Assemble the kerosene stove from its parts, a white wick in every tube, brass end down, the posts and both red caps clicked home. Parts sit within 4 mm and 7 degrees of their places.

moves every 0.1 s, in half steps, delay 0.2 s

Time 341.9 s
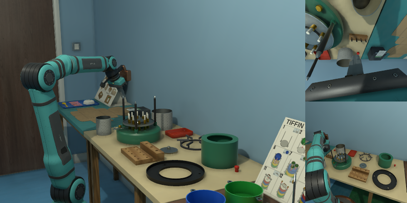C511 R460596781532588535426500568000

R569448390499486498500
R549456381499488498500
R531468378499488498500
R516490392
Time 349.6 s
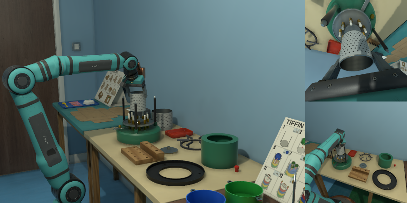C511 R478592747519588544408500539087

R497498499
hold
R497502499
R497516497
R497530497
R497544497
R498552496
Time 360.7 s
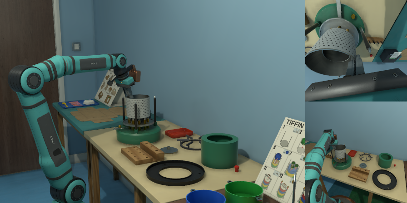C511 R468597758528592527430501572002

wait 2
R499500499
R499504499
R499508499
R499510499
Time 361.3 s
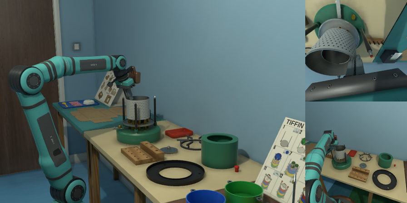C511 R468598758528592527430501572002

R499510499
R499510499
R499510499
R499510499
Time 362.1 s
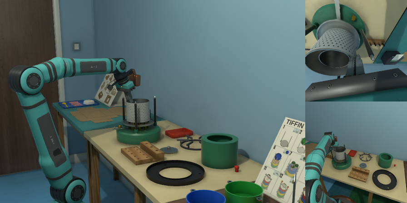C511 R468603758528592527430501572002

R500508497
hold
hold
hold
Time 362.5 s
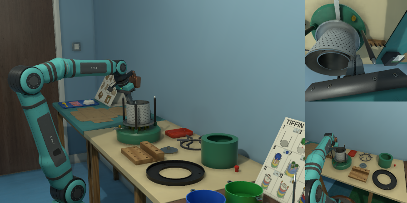C511 R468605758528592527430501572002

R499500499500500500510
R499500499500500500509
hold
hold
R497490497
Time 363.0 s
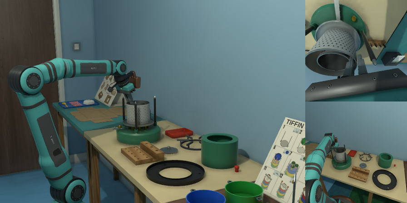C511 R468605758528592527430501572011

R499476499
R499454501
R501430504
R509426520501504499500
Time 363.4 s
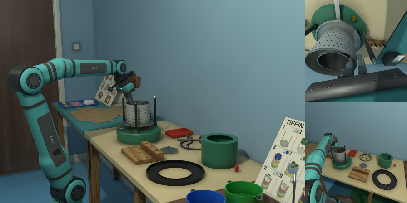C511 R468604758528592527430501572011

R518440542503510497500
R531472569506516494500
R541508591507522493500
R547536603508524491533
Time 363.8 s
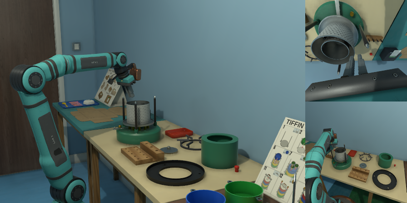C511 R469593761530592527432501573011

R549554608508524491500
R548562605507524490500
R548566602507524490500
R547568603507524490500
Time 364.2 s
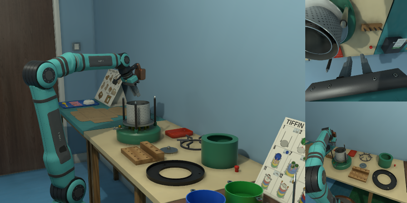C511 R477597777537589525442501582036

R546570602506524490500
R547570601506522490500
R546570600505522489500
R545572598505522489500
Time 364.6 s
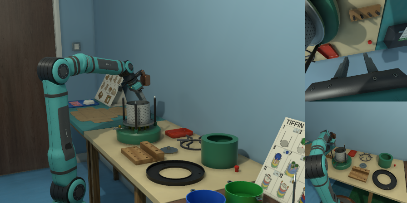C511 R485609795545586522455500589044

R543574597505522489500
R542580590504522489500
R538582583503518491500
R531580567502516492500
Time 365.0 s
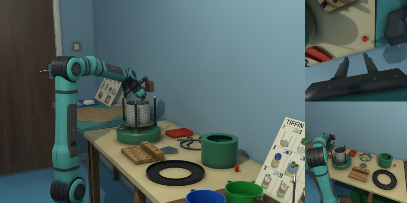C511 R493621812553583518467501594044

R522576548502512494500
R513562528
R507546514
R503528505
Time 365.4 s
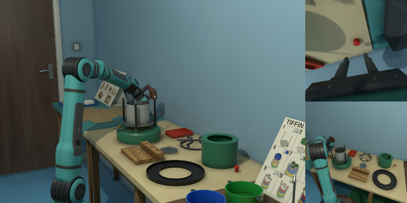C511 R499635825558580513477501597044

hold
R500502498
hold
R500498498
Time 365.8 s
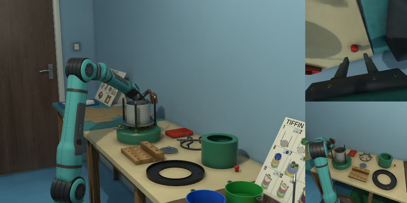C511 R500642827559580513478501598044

hold
R498500498
R500508498
R501518496
R501528496
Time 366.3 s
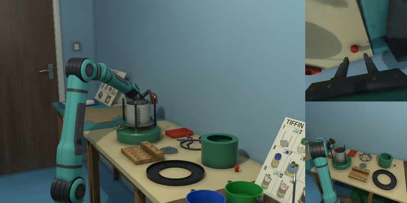C511 R500643827559580513478501598044

R501534496
R498532498
R498526498
R498514498502500500500
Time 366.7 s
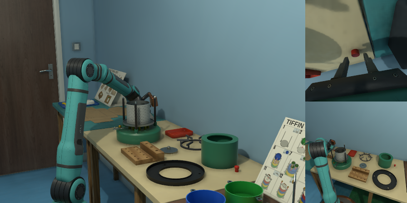C511 R500647827559580513478501598044

R500504498
hold
hold
R500496498500500500460
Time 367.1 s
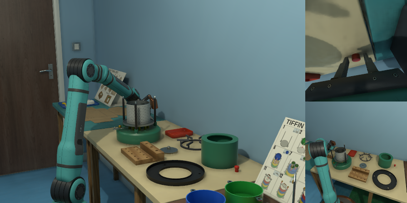C511 R500650827559580513478500598044

R500496498500500500460
R498496498500500500461
hold
R498494498
R500482498
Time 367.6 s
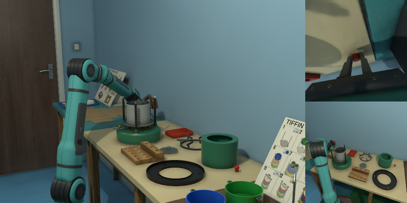C511 R500650827559580513478500598024

R499464496
R491434484500502500500
R481410467500504500500
R469396446500508500500
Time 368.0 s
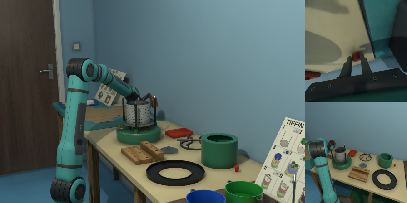C511 R500647827559580513478500598024

R458394429500510500500
R450400416500510500500
R446408408500512500500
R442412404500512500500
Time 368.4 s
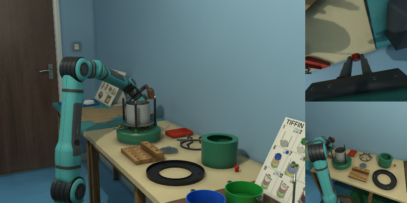C511 R495631818560580511482500598024

R441416403500512500500
R439416403500512500500
R440418400500514500500
R440418399500514500500
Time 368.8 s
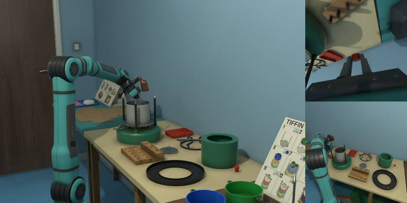C511 R485616802560579507489500599024

R440418400498514500500
R440416402498512500500
R441416401498512502500
R441416400500512502500
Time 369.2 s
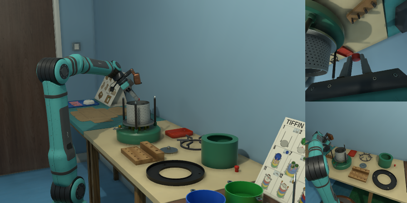C511 R473601784561579502497500600024

R439418401500514500500
R438426398500514500500
R436440397500514500500
R440474403500512500500
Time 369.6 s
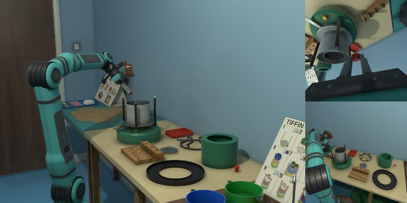C511 R463587767561579497505500600024

R446512413498510500500
R458560433498510500500
R469596451
R481622470
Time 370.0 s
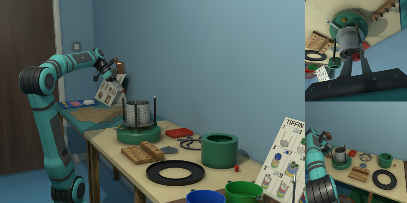C511 R455585753561579494510500599024

R490632483500502502500
R495632493
R496626497
R498610498
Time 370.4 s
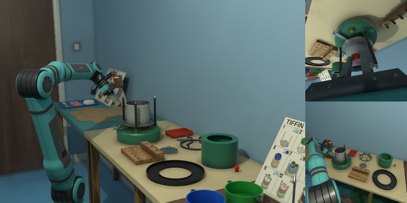C511 R452606748560579492513500599024

R498592498
R498566498
R498546498
hold
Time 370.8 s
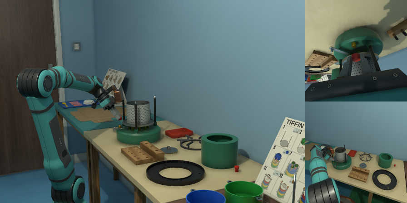C511 R452624748560580492513500599024

hold
R498500498
hold
hold
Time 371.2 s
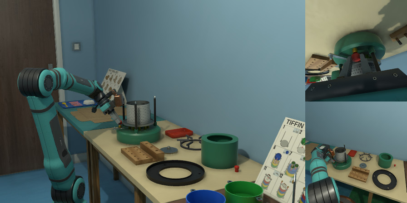C511 R452629748560580492513500599024

hold
R500498500
R500502500
R500506500
R498510500
R498512498
R498512498
R500512498
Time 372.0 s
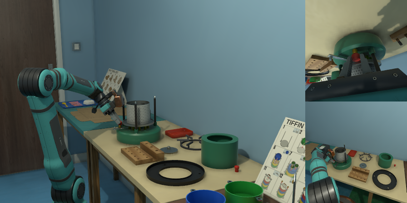C511 R452630748560580492513500599024

R500512498
R500512498
R498510498
R498510498
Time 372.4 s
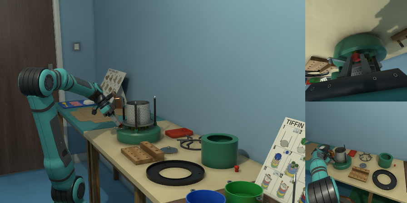C511 R452632748560580492513500599024

R498510500
R498514500
R498518500
R500522500
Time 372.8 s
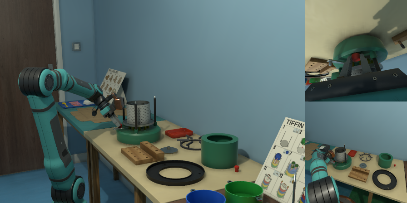C511 R452633748560579492513500599024

R500498500500500500500
hold
hold
hold
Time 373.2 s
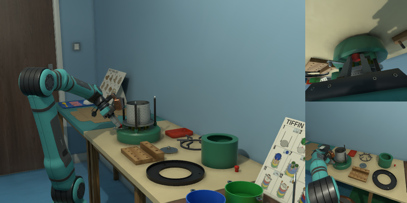C511 R452634748561579492513500599024

hold
hold
R498494500
hold
R498492500
hold
hold
R498498498
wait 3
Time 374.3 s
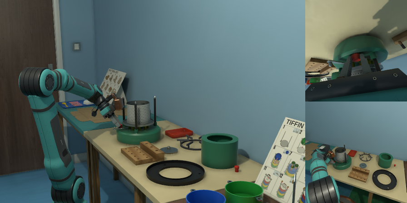C511 R452634748561579492513500599024

R498498498500500500515
hold
hold
hold
R500492500
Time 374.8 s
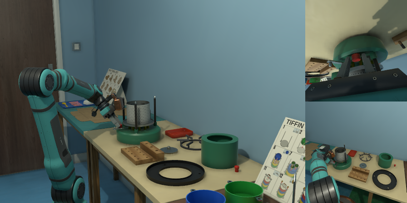C511 R452634748561579492513500599039

R500474500
R500448500
R500416500
R500392498
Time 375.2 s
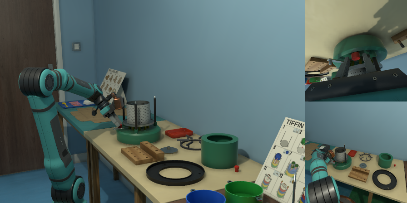C511 R452630748561579492513500599039

R503374496
R509366489
R519364479500500502500
R534370465501500504510
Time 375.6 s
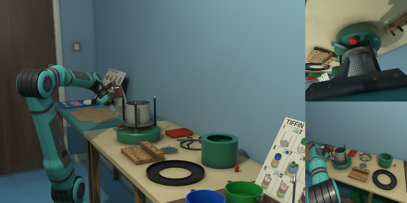C511 R452614748561579492513500599039

R552386449501498504500
R566406435501498504500
R577432424501498506500
R583454419501498506500
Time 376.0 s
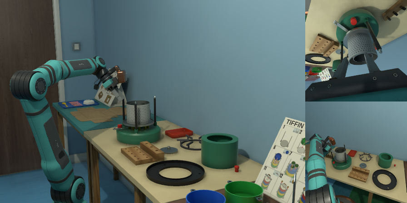C511 R460591741558581493512500599049

R585476415501498506500
R587490415501498506500
R587504416501500506500
R588512416501500506500
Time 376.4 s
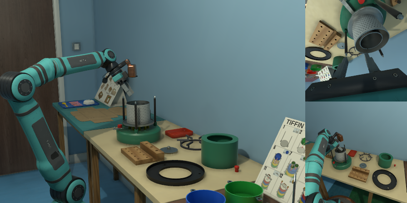C511 R474586727555584494511500599049

R588520416501500506500
R587522414499498506500
R591524412499498508500
R595524408499498508500
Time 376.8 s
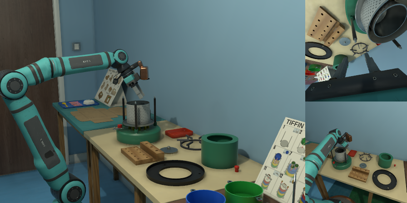C511 R487588715551586495510499599049

R598526406501498508500
R598526405501498508500
R600528403501498508500
R600526401499498508500
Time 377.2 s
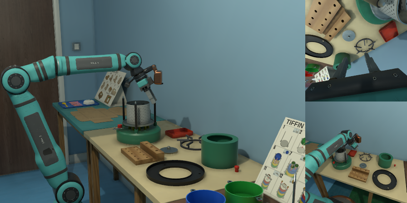C511 R503592700547588496509500600049

R601528402499500508500
R599526402499500508500
R599526403501498508500
R597528403501498508500
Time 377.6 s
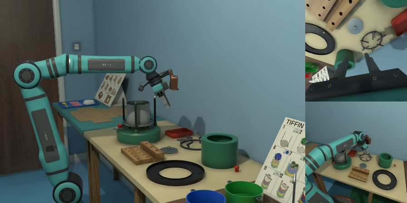C511 R522596682541591497508500600049

R597528403501498508500
R598526405499498508500
R598526406499498508500
R597524406498498508500
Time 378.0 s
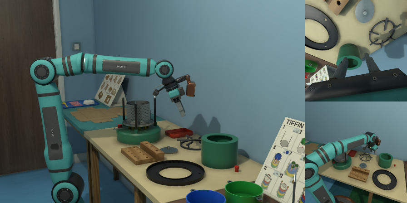C511 R537600668537593498506499600049

R597524405500498508500
R595524405500498508500
R594526407500498508500
R590530412498498508500
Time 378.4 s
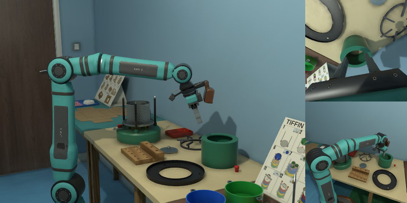C511 R554605652532595499505500600049

R583536421498500508500
R568542435500500506500
R548544450500500504500
R527538471
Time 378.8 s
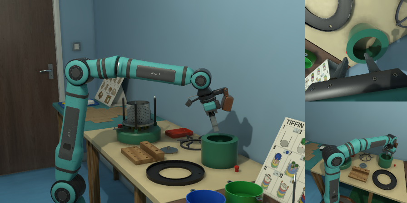C511 R569611637527596499504500600049

R511526486
R502514496
hold
hold
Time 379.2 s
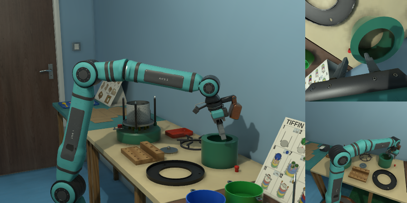C511 R574617632526597499504500600049

hold
hold
hold
R496496500
R496496502
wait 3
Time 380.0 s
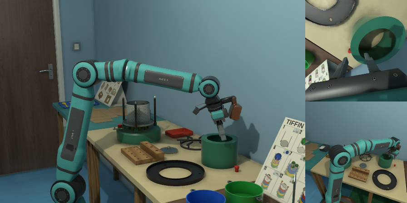C511 R574618632526597499504500600049

R496508498
R496520498
R496532498
R498538500
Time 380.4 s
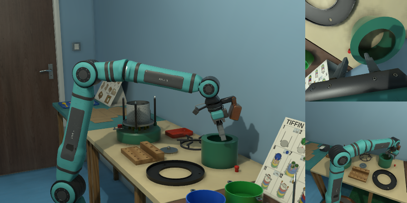C511 R574618632526597499504500600049

R498534500
R498524500
R496514500
hold
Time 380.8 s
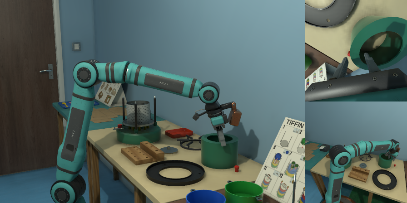C511 R574625632526597499504500600049

hold
R498496500
R498496500500500500460
R498496500500500500460
R498496500500500500460
